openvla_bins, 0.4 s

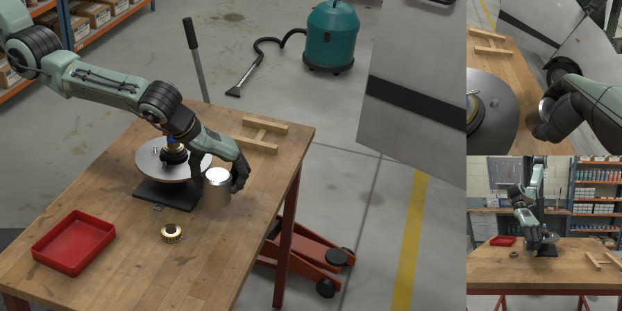R -40 59 1281, -4 82 57, 97 -9 21, 58, tips 20 19 149, 27 95 150, 5 97 150, -16 89 145. Base. Camera 898, 4 -81 -58

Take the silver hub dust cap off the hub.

128 160 148 128 128 128 95 127 121 131 129 133 130 128 131 129 128 128 128 128 128 128
